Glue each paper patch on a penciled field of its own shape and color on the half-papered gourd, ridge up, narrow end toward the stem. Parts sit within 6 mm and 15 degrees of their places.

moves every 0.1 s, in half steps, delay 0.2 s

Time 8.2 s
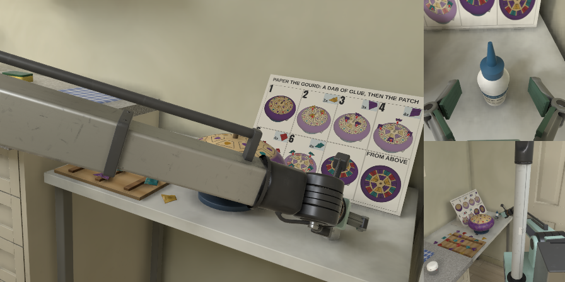C517 R570591435541550576588500452096e523556389

R500500500500500500460
R500500500500500500460
R500500500500500500460
R500500500500500500463
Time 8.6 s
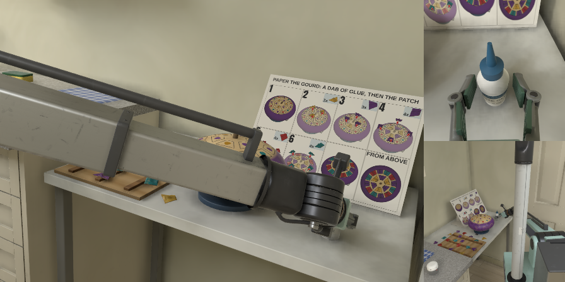C517 R570591435541550576588500452047e523556389

hold
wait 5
R499476502
R499452504501502502500
R493422513510510517500
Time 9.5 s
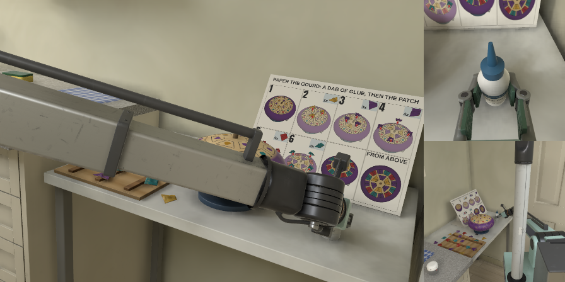C517 R570591435541550576588500452036e523556389

R486406523520518534500
R478406536530526553500
R474410543537532565500
R471422546541536573500
